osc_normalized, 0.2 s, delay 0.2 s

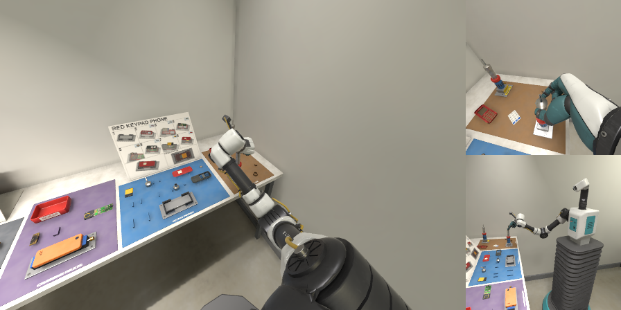R 509 -534 205, 59 -19 -78, -30 -95 0, 13, tips 15 27 124, 15 64 125, 7 45 63, -10 43 56, -22 42 51. Base. Head -43 35. Camera 75 -66 638, 57 -56 -59, -69 -73 2

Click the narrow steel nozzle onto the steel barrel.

[-0.002, -0.003, -0.022, 0.000, 0.000, 0.000, 1.00, 0.000, 0.000, 0.000, 0.000, 0.000, 0.000, 0.000, 0.000, 0.000, 0.000, 0.000, 0.000, 0.000, 0.000, 0.000, 0.000, 0.000, 0.000, 0.000, 0.000]
